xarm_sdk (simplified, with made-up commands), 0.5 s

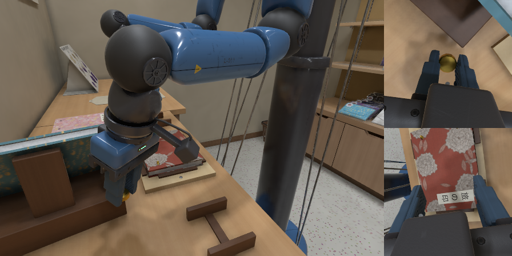R 388 91 156, -30 41 -86, 95 23 -23, 66. L 421 362 82, 23 -16 -96, -60 -80 -1, 24. Base. Camera 348 662 323, -14 -90 -40, -99 16 0
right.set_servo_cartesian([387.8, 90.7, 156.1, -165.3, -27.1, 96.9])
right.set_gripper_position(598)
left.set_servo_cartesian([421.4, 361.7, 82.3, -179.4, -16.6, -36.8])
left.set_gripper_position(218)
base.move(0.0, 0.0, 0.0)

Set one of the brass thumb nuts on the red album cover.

right.set_servo_cartesian([387.4, 90.3, 156.4, -165.4, -27.1, 96.9])
left.set_servo_cartesian([372.0, 246.4, 89.1, -180.0, -15.5, -9.1])
left.set_gripper_position(90)
